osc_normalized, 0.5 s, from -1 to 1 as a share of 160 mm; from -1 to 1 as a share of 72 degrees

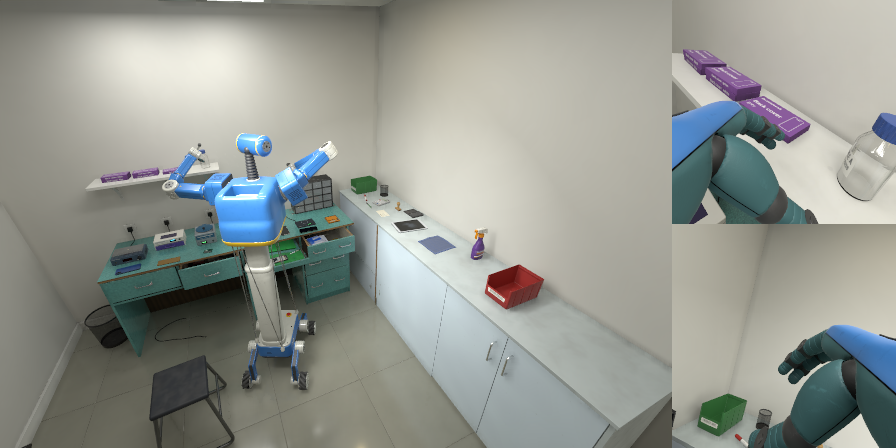R 591 -260 1391, 77 -13 -62, 37 -69 62, 65, tips 15 7 124, 21 87 126, 4 86 126. L 559 604 1468, 82 -2 -57, -3 -100 0, 96, tips 15 10 124, 21 -104 125, 4 -104 126. Base. Camera -1561 -589 2043, 88 6 -47, 5 -100 -4

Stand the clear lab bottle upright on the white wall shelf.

done
